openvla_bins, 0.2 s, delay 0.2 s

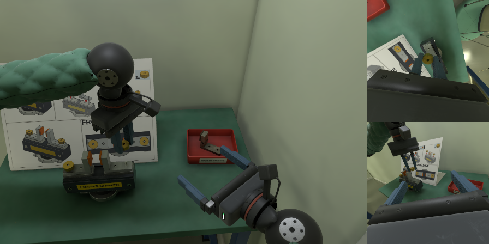R 46 92 597, -64 -46 61, 76 -45 46, 110. L -141 52 679, -2 75 66, -56 54 -63, 25. Camera 1539, 2 -75 -66

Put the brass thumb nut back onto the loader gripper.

128 128 128 128 128 128 255 128 134 133 128 113 116 1
